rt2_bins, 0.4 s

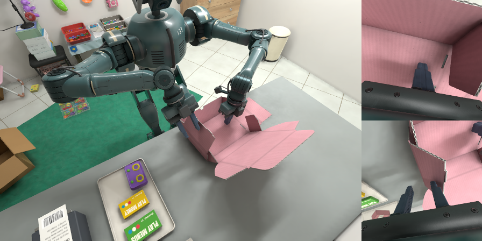R 509 -145 138, 50 15 -85, 0 99 17, 39. L 492 70 15, 1 -7 -100, -2 100 -7, 0. Base. Camera 793 -362 661, -52 32 -79, 54 84 -2

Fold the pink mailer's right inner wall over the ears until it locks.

0 128 130 125 118 128 128 70 128 128 128 128 128 128 255 128 128 128
